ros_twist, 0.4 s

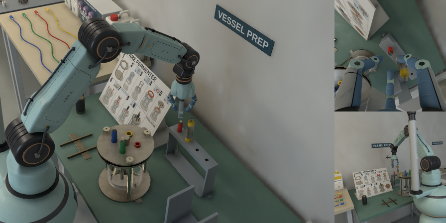R 563 -2 1056, 6 0 -100, 36 -93 2, 37, tips 0 -26 147, 23 13 147, -23 13 147. Base. Camera -193 -899 2036, 46 61 -65, 83 -55 8

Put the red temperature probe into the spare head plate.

twist: {linear: {x: 0.007, y: 0.002, z: -0.054}, angular: {x: 0.01, y: 0.11, z: -0.01}}
gripper: {position: 0.037}
thumb: {thumb_x: 0.000, thumb_y: 0.000, thumb_z: 0.000}
index: {index_x: 0.000, index_y: 0.000, index_z: 0.000}
middle: {middle_x: 0.000, middle_y: 0.000, middle_z: 0.000}
cmd_vel: {linear: {x: 0.000, y: 0.000}, angular: {z: 0.000}}
